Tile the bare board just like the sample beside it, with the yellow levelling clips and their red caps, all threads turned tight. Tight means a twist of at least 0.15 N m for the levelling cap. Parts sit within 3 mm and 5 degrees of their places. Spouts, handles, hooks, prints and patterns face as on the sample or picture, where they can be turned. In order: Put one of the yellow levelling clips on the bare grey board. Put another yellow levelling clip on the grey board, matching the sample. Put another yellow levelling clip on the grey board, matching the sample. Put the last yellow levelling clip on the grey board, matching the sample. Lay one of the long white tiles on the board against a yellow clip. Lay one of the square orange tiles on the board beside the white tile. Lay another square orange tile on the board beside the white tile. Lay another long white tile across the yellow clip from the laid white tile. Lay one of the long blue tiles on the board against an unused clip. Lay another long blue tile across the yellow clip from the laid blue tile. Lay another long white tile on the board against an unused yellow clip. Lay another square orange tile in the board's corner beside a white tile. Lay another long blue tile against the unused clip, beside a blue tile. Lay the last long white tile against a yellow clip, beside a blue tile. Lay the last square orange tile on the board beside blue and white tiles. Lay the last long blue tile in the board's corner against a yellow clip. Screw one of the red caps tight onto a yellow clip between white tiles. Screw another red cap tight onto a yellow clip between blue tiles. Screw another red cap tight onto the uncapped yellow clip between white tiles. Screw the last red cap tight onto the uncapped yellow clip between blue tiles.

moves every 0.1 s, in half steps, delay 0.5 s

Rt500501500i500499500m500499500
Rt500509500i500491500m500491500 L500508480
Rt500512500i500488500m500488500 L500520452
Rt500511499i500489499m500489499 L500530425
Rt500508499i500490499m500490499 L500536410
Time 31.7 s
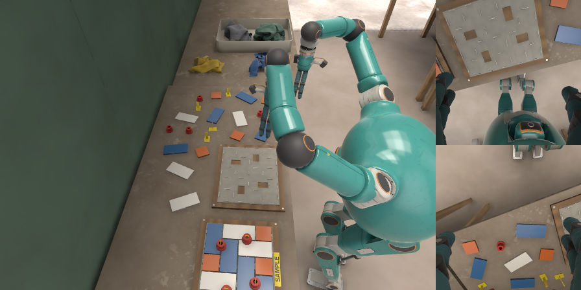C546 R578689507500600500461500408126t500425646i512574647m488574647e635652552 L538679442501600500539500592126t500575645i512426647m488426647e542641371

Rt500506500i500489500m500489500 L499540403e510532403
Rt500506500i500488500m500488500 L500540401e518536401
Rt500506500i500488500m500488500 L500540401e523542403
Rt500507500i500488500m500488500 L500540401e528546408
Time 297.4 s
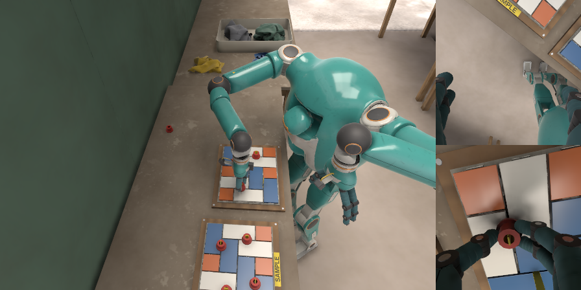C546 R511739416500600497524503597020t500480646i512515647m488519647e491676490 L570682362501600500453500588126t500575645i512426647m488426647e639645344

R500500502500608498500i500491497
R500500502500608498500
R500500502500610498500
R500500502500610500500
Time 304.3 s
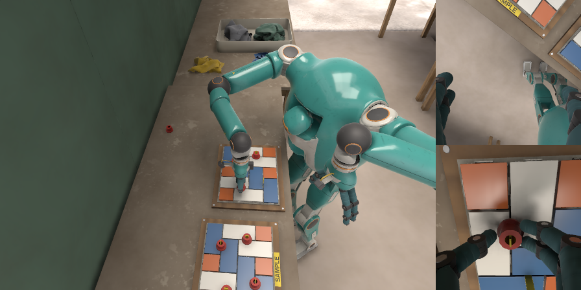C546 R511740416501600497506503600028t500477646i512522646m488523647e491677490 L570682362501600500453500588126t500575645i512426647m488426647e639645344

R500500500500528500500t500505498i500498499m500496499e500494498
R500500500500550500500t500513496i500495498m500491498
R498500500500576498500t500514496i500495498
R498500502500598498500t500513495i500492496m500489496
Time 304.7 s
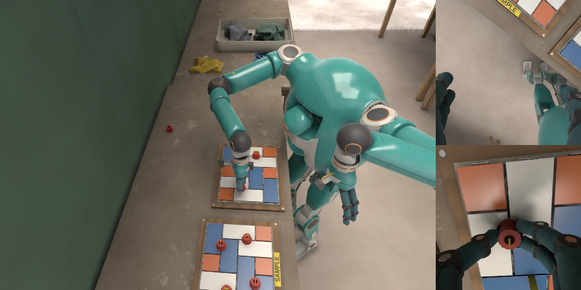C546 R511739416501600497513503599020t500481646i512517647m488519647e491677490 L570682362501600500453500588126t500575645i512426647m488426647e639645344

R500500502500608498500t500513495i500490496m500488496
R500500502500608498500t500513495m500487496
R500500502500608498500i500490496e500504504
R500502502500610498500t500514494
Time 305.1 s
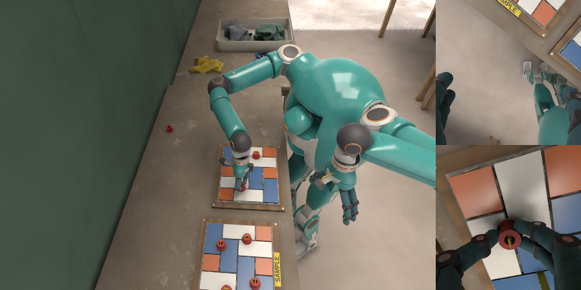C546 R511739416500600497534503594017t500483645i512515647m488519647e491677490 L570682362501600500453500588126t500575645i512426647m488426647e639645344

R500500502500610498500i500489496m500487495
R500502502500610498500t500515494m500486495
R502500502500610500500
R502500502500610500500i500488496
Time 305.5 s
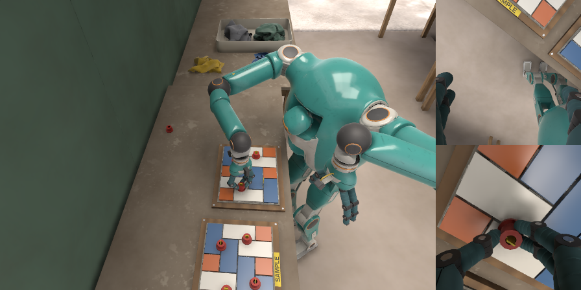C546 R511740416501600498590501545016t500484645i512515646m488519647e492679490 L570682362501600500453500588126t500575645i512426647m488426647e639645344

R502502500500610498500t500516493i500487495m500485495e502508502
R500500500498610498500t500517493
R500500500500608498500
R502502500500608498500m500484494
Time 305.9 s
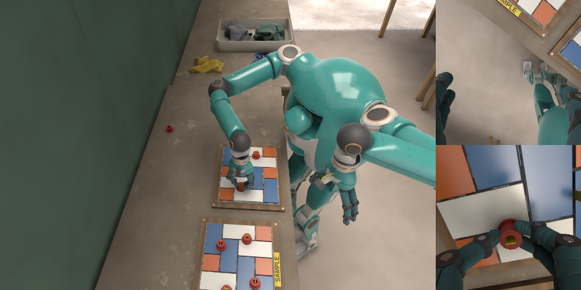C546 R511740417501600497594498465015t500484645i512515646m488519647e492681491 L570682362501600500453500588126t500575645i512426647m488426647e639645344

R502502498500610498500i500486495
R500502498500610498500t500517492i500486494
R500502498500610500500e502512498
R500502500500610500500
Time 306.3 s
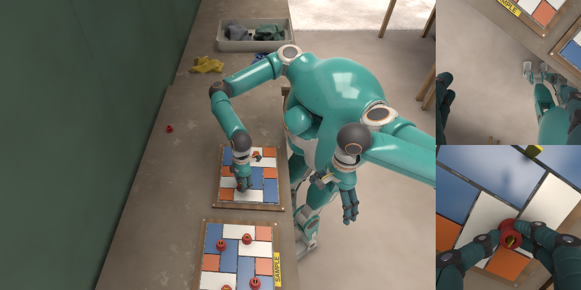C546 R512740417500600497539497408015t500484645i512515646m488519647e492683491 L570682362501600500453500588126t500575645i512426647m488426647e639645344

R500502500500610498500
R498500498500610498500
R498502498500608500500
R498502500500608500500e506514500
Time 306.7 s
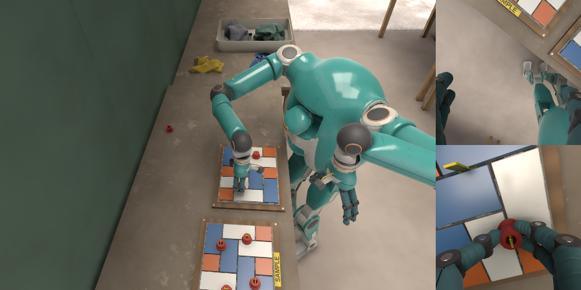C546 R512740416501600497460498409015t500484645i512515646m488519647e493687490 L570682362501600500453500588126t500575645i512426647m488426647e639645344

R498502500500610498500
R498502500498610498500
R498502500500610500500
R500502500500602498500
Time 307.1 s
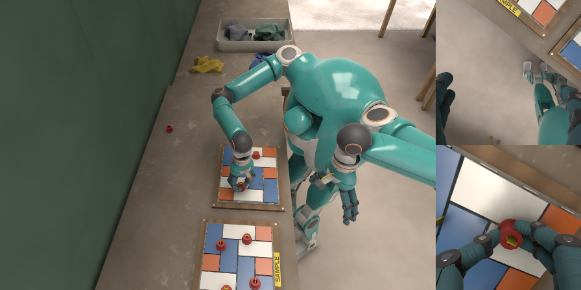C546 R512740416501600498406500467015t500484645i512515646m488519647e494690490 L570682361501600500453500588126t500575645i512426647m488426647e639645344

R500502500500564498500
R500500500500522500500
hold
hold
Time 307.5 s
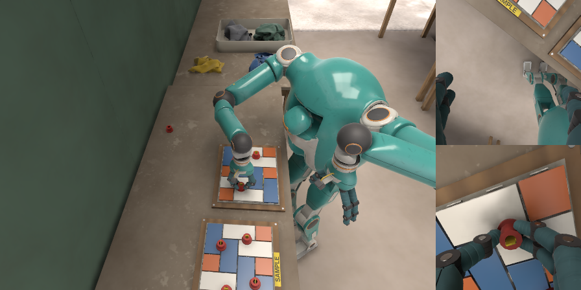C546 R512740416501600497411502546015t500484645i512514646m488518647e496694489 L570682361501600500453500588126t500575645i512426647m488426647e639645344

R502500502500496500500t500509497i500493498m500492498
R502500502500490500500t500499500i500499500m500499500
R502502500500476500500t500499500i500501500m500501500
R502502500500458500500t500498500i500503500m500503500e492486502
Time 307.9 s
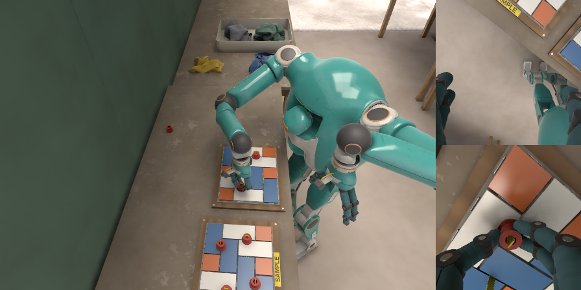C546 R511740415501600497444503583015t500484645i512514646m488518646e497698489 L570682362501600500453500588126t500575645i512426647m488426647e639645344

R500500502500430502500t500497500i500504500m500504500
R502500502500406502500
R502500500500398502500m500501500
R500500500500396500500
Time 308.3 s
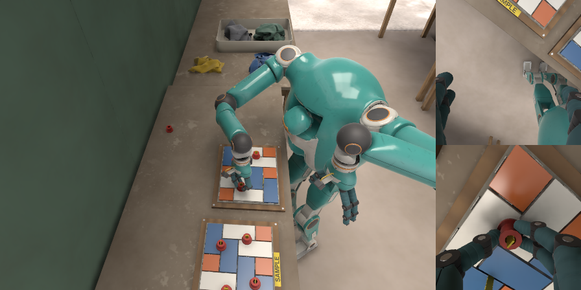C546 R512740416500600497441502581017t500483645i512515646m488519647e497697489 L570682361501600500453500588126t500575645i512426647m488426647e639645344

R500500502500396500500i500502500
R500498502500396502500t500499500
R500500502500394502500i500502500e492476504
R498500502500394502500t500498500
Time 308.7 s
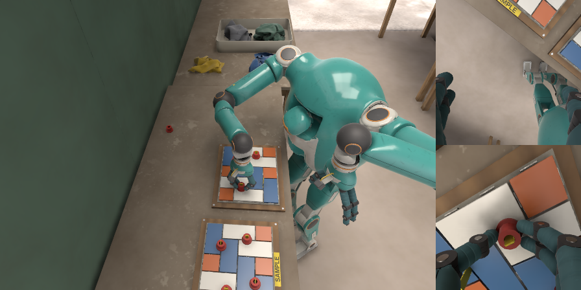C546 R512740416500600497410501543024t500479645i512518646m488522647e496694489 L570682362501600500453500588126t500575645i512426647m488426647e639645344

R498500502500396502500t500499500i500501500
R500500502502396500500i500501500
R498500502502396502500
R498500500500396502500
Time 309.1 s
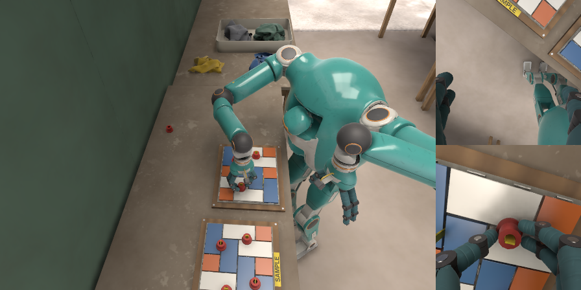C546 R512740416500600497405499467025t500479645i512520646m488522647e494691490 L570682362501600500453500588126t500575645i512426647m488426647e639645344

R498500502500394500500
R498500502500394500500
R498500500500396502500e496480500
R498500498500396502500
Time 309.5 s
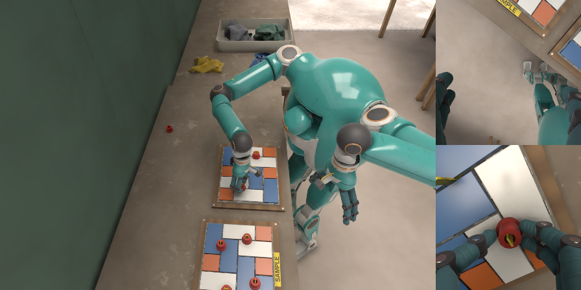C546 R512740417500600498456498410028t500477645i512521646m488522647e493687490 L570682362501600500453500588126t500575645i512426647m488426647e639645344

R498498498500396502500
R498500500500396502500
R498500500500394502500
R498500498502394502500
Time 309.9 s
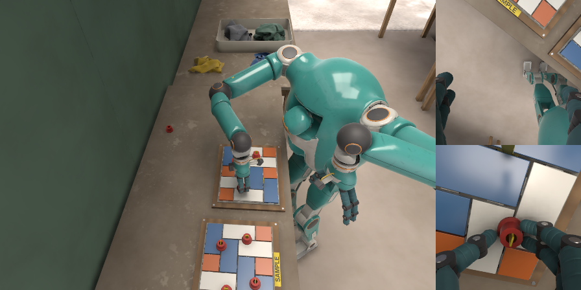C546 R512740417501600497533497406028t500477645i512522647m488522647e492684491 L570682362501600500453500588126t500575645i512426647m488426647e639645344

R498500498502396502500
R500500498500396502500
R500500498500394502500e498486498
R500500498500394502500
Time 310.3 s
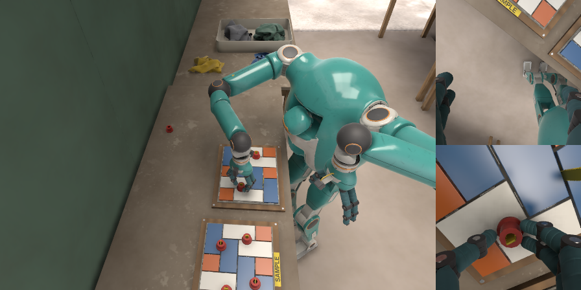C546 R511740417501600497590498456028t500477645i512522647m488522647e492681491 L570682361501600500453500588126t500575645i512426647m488426647e639645344

R500500498500396502500
R502500498500396502500
R502498498500394502500
R502500498500402502500
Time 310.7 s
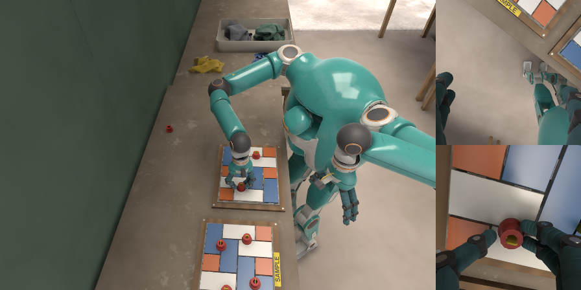C546 R511740416500600497595500532028t500477645i512522647m488522647e492679490 L570682361501600500453500588126t500575645i512426647m488426647e639645344

R500500500500440500500
R500500500500478500500
hold
hold
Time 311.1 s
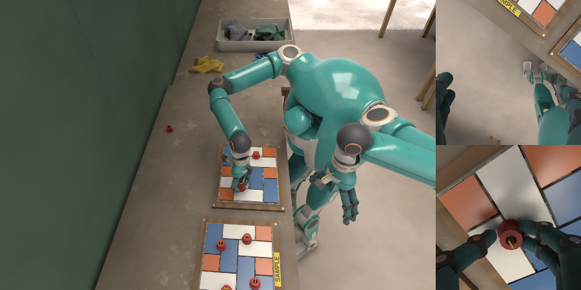C546 R511740416500600497544502590028t500477645i512522647m488522647e491677490 L570682362501600500453500588126t500575645i512426647m488426647e639645344

R500500500500504500500t500504500i500496500m500495500
R500500500500508500500t500505500i500495500m500494500
R500500500500510500500t500505500i500495500m500494500
R500500500500510500500t500505500i500495500m500500499
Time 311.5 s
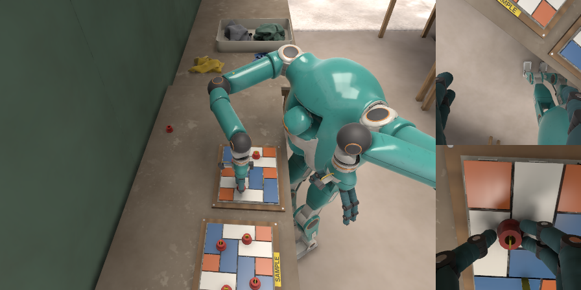C546 R511740416501600497499503600028t500477645i512522647m488522647e491677490 L570682362501600500453500588126t500575645i512426647m488426647e639645344

R500500500500510500500t500499500i500495500
R500500500500512500500t500499500i500495500m500500499
R500500500500528498500t500505498i500498499m500496499e502494498
R500502500500550498500t500513496i500494498m500491498
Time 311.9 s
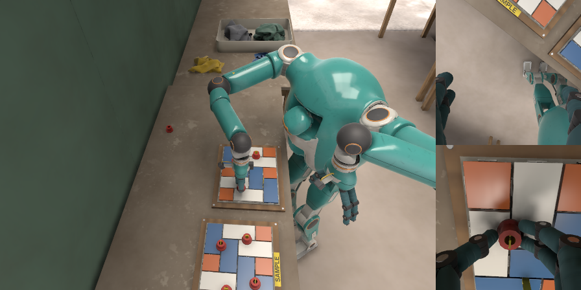C546 R511740416500600497501503600022t500480645i512519647m488520647e491677490 L570682362501600500453500588126t500575645i512426647m488426647e639645344

R498500500500576500500t500514495i500494497
R500502502500596498500t500513495i500492497m500489497
R500500502500604498500t500513494i500491496m500488496
R498500502500606498500t500513495
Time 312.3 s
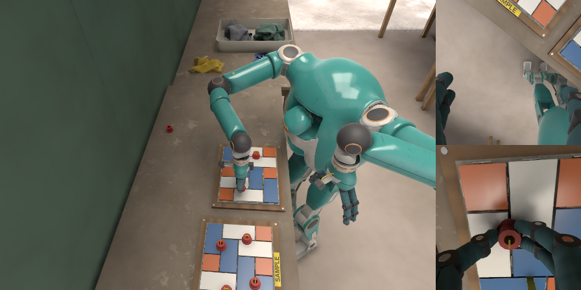C546 R511740416500600497510503599020t500480646i512515647m488520646e491677490 L570682362501600500453500588126t500575645i512426647m488426647e639645344

R500502502500608498500
R500500502500608498500e498504502
R500500502500608498500
R500502502500608500500
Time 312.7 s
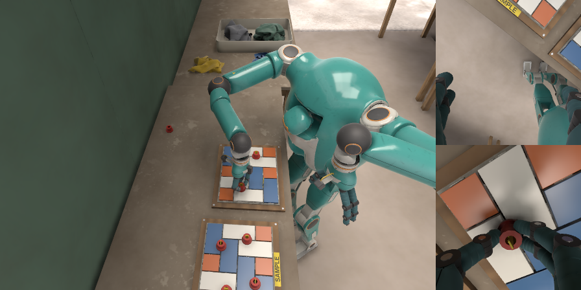C546 R511740416500600497558502581016t500484645i512514646m488520647e492678490 L570682361501600500453500588126t500575645i512426647m488426647e639645344

R500500500500606500500
R500500500500608498500m500487496
R500502500498608498500t500515494i500489496m500485495
R500502500498608498500t500517493i500487495m500484494e502508502
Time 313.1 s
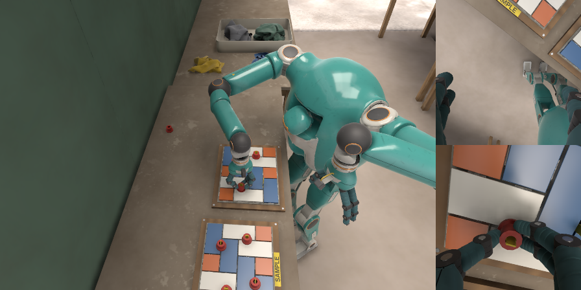C546 R511740416501600498599500515016t500484645i512514646m488519647e492679490 L570682362501600500453500588126t500575645i512426647m488426647e639645344

R502502500500608498500t500518492m500484494
R502502500500608498500
R500502500500606498500
R500502500500606498500t500515493i500488495m500485494
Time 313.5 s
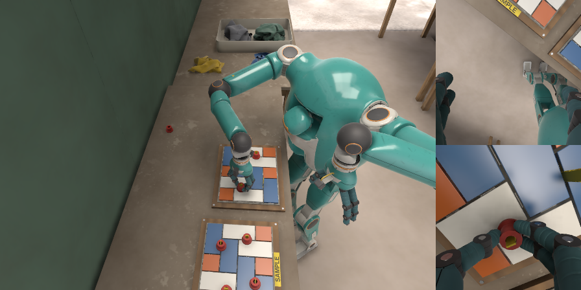C546 R511740417501600498579498439016t500484645i512514646m488519647e492682491 L570682362501600500453500588126t500575645i512426647m488426647e639645344

R500502500500608498500t500517493i500487495m500483494
R498502500500604498500
R498502500500582500500e502506498
R498502502502558500500t500517492
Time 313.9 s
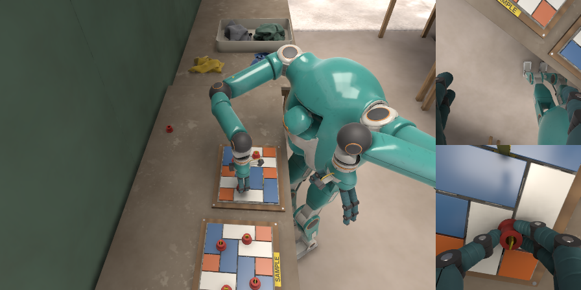C546 R512740417501600497511497401015t500484645i512514646m488519647e492684491 L570682361501600500453500588126t500575645i512426647m488426647e639645344

R498502502500544500500
R498502502500542500500
R498502502500542500500
R498502500500542498500
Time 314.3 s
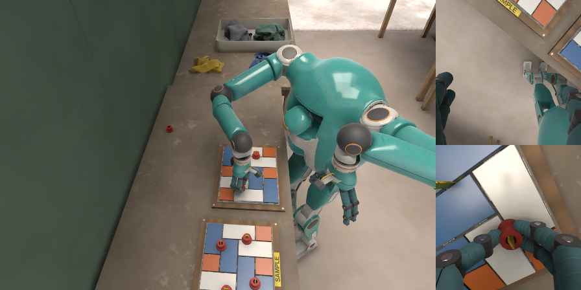C546 R512740416501600497438498422015t500484645i512514646m488519646e493688491 L570682361501600500453500588126t500575645i512426647m488426647e639645344

R498502502500542498500
R498502502500542500500
R498502502500542500500
R498502502500540500500
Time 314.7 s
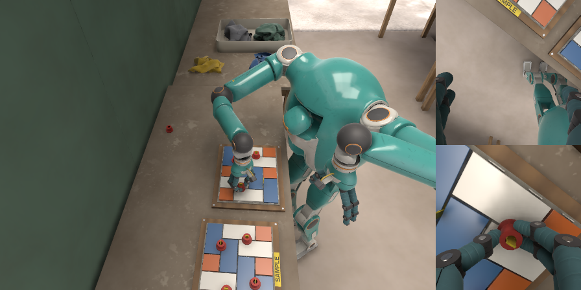C546 R512740416500600497413499450015t500484645i512514646m488519646e494689490 L570682361501600500453500588126t500575645i512426647m488426647e639645344

R498502502502530500500
R498502502502520500500
R500500500500496500500
hold
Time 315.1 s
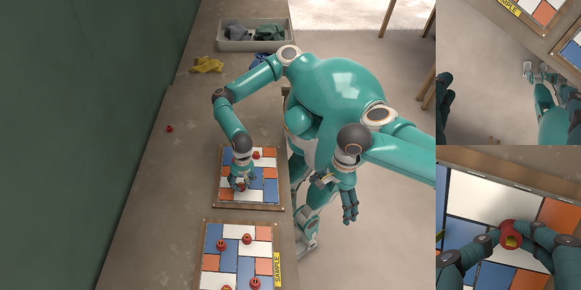C546 R512740416500600497402500480015t500484645i512514646m488519646e494691490 L570682361501600500453500588126t500575645i512426647m488426647e639645344

hold
hold
hold
R500500502500506500500
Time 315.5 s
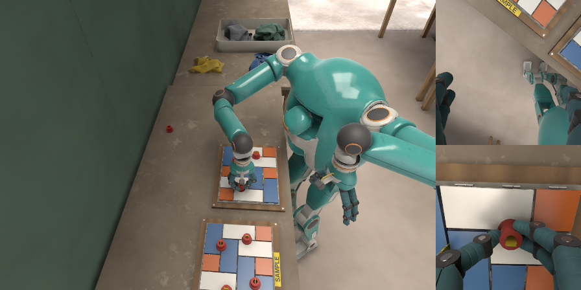C546 R512740416500600497400500502015t500484645i512513646m488518646e495692489 L570682361501600500453500588126t500575645i512426647m488426647e639645344

R500500500500512500500
R500500500500514500500
R500500500498514500500
hold
R500500502500504500500
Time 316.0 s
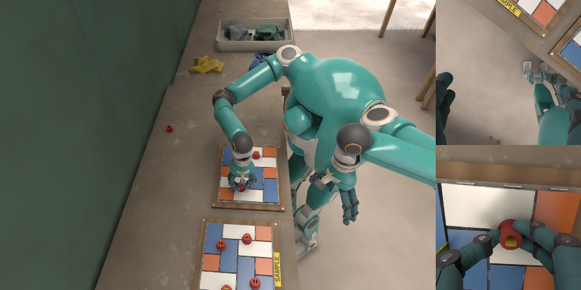C546 R512740416500600497400500497015t500484645i512514646m488518646e495692490 L570682361501600500453500588126t500575645i512426647m488426647e639645344

hold
hold
R500502500t500509497i500494498m500491497
Rt500499500i500499500m500499500
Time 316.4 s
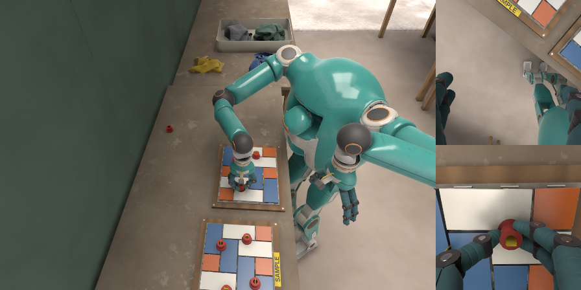C546 R512740415500600497400500506015t500484645i512514646m488518646e495693490 L570682361501600500453500588126t500575645i512426647m488426647e639645344

Rt500498500i500502500m500501500
Rt500498500i500503500m500502500
R500498502t500497500i500504500m500503500
R500490502t500492500i500511500m500508500
R500468500i500512500
R496450504500498500500m500503500e488458501
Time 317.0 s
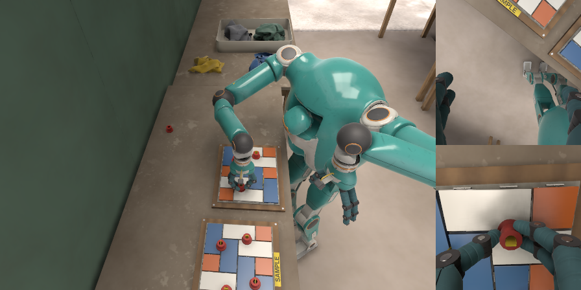C546 R512740415500600497400500507017t500482645i512514646m488520647e495693490 L570682362501600500453500588126t500575645i512426647m488426647e639645344

R477452527500488500500i500503500e475448527
R453462552500476498500e467460556
R438478571502468498500
R430490580502464500500
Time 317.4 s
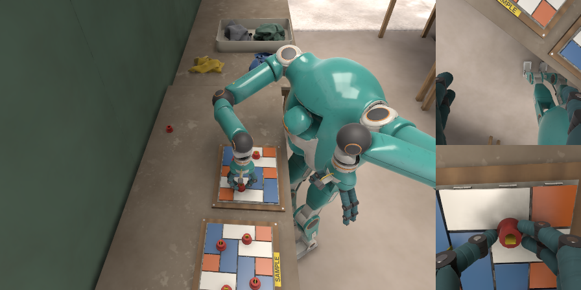C546 R512739416500600497400500507029t500477645i512521646m488525647e495692490 L570682362501600500453500588126t500575645i512426647m488426647e639645344

R427496584502462500500
R427498582502462498500
R427500582500462498500
R427500582500462500500
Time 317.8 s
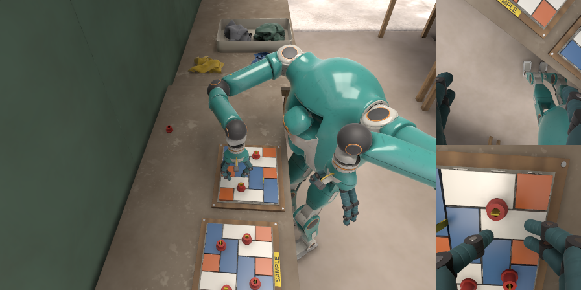C546 R505730423500600497400500495036t500473645i512527646m488526647e490684495 L570682361501600500453500588126t500575645i512426647m488426647e639645344

R427500582502464500500
R427500582502464500500
R427500582502462500500
R427500582500462502500
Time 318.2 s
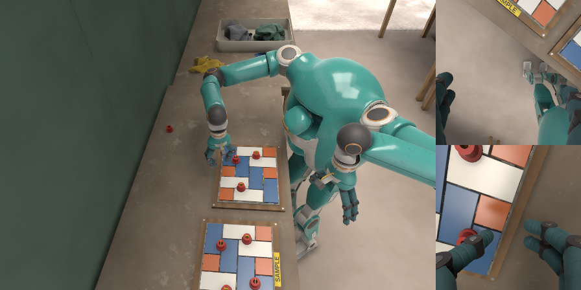C546 R489729441501600498405500467036t500473645i512527646m488526647e485682514 L570682362501600500453500588126t500575645i512426647m488426647e639645344

R427500582500462500500e509480561
R427500582502462500500
R427500582502462502500
R427500582500462502500
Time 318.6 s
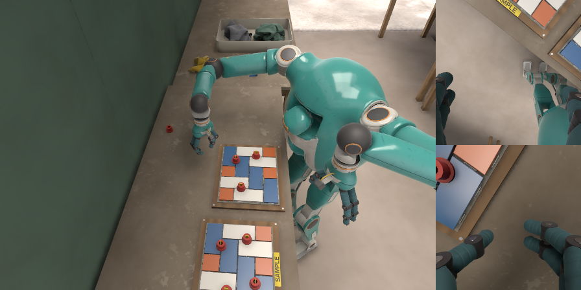C546 R473729459501600498418500443036t500473645i512527646m488526647e485680531 L570682362501600500453500588126t500575645i512426647m488426647e639645344

R427502584500462500500
R429504582500462500500
R429508582500462502500
R430512578502462502500
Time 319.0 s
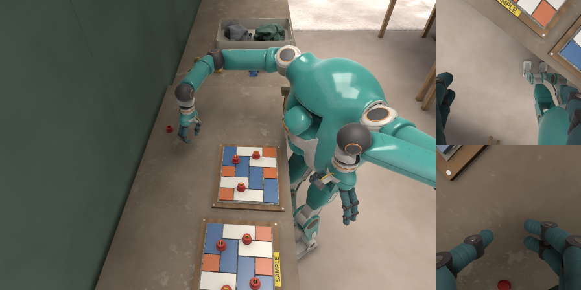C546 R457729477501600499437500422036t500473645i512527646m488526647e487676545 L570682362501600500453500588126t500575645i512426647m488426647e639645344

R436522573502464502500
R445532561500468500500
R462538544500474500500
R479538525502482502500
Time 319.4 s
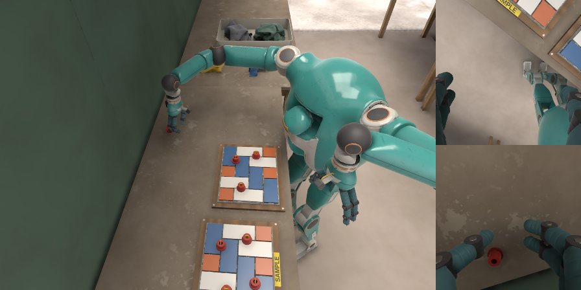C546 R442730495501600499461499408036t500473645i512527646m488526647e489675552 L570682362501600500453500588126t500575645i512426647m488426647e639645344

R491526510502490502500
hold
hold
hold
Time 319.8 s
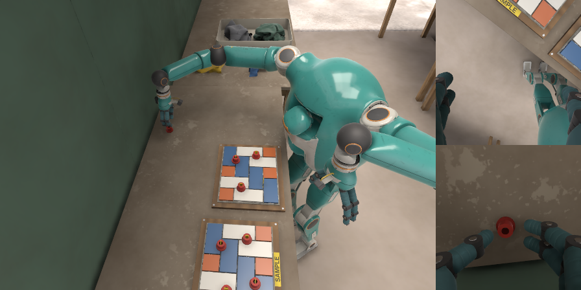C546 R428735510501600499485499401036t500473645i512527646m488526647e490676553 L570682362501600500453500588126t500575645i512426647m488426647e639645344

R498510498t500502500i500499500m500498500
R496522496t500508498i500494499m500493498
R496528496498500500500t500503500i500498500m500498500
R498526496t500509498i500493499m500493499
R498520498t500497501i500501501m500502501
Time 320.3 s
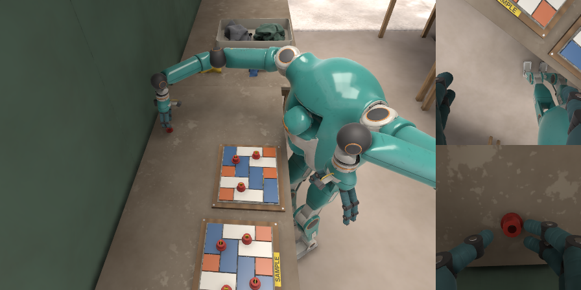C546 R427739512500600500492500400036t500473645i512527646m488526647e489678553 L570682362501600500453500588126t500575645i512426647m488426647e639645344

R498514500
R500508500
Ri500501500
hold
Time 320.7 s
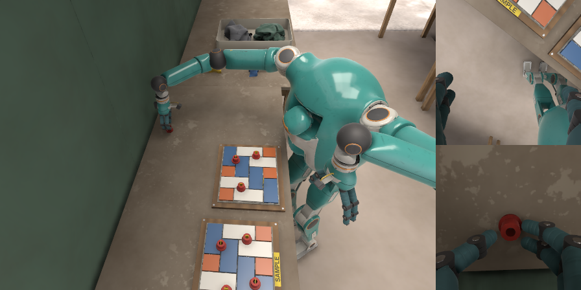C546 R426743511500600499491499400027t500478644i512523646m488522646e489680551 L570682361501600500453500588126t500575645i512426647m488426647e639645344

hold
Rt500505500i500495500m500495500
hold
Rt500505500i500495500m500495500
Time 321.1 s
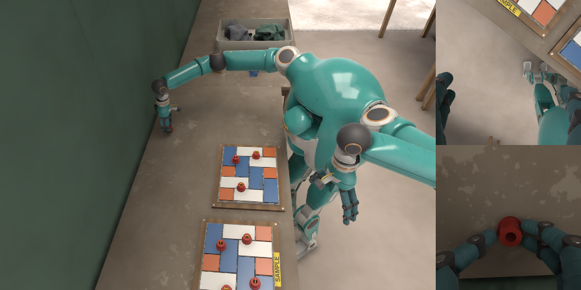C546 R426747511500600499491499400030t500476645i512524647m488523647e489682551 L570682362501600500453500588126t500575645i512426647m488426647e639645344

Rt500505500i500495500m500495500
Rt500505500i500495500m500495500
Rt500499500i500498500m500494500
Rt500505498i500496498m500496498
Rt500512495i500492496m500492496
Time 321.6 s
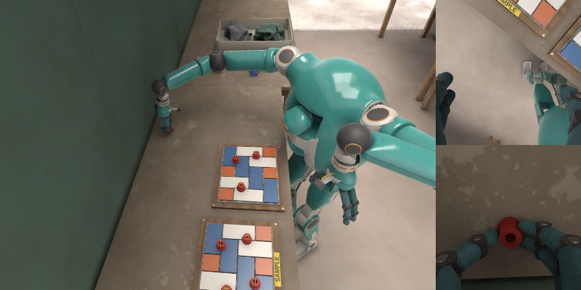C546 R426747511500600499491499400023t500480645i512520647m488520647e489682551 L570682362501600500453500588126t500575645i512426647m488426647e639645344

Rt500513495i500493497
hold
Ri500493498m500492497
hold
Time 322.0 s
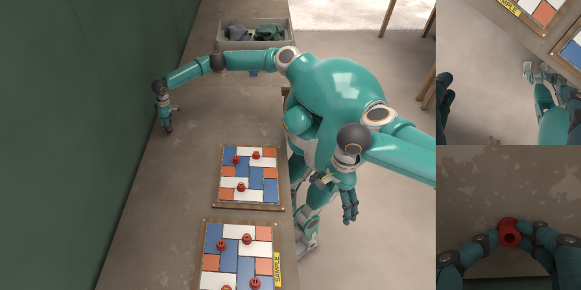C546 R426747511500600499491499400019t500480646i512517647m488517647e489682551 L570682362501600500453500588126t500575645i512426647m488426647e639645344

Rt500511496i500492498m500491497
hold
hold
R502482500500496500500
